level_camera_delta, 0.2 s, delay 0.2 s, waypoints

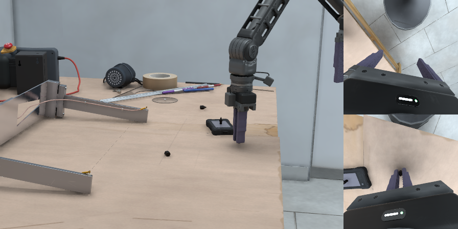R 206 492 1621, 0 100 1, 29 1 -96, 12. L 440 256 1303, 0 100 0, 58 0 -81, 110. Camera 518, 0 25 97, 100 -1 0

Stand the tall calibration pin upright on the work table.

R500506500500499500488 L500500499500500500500
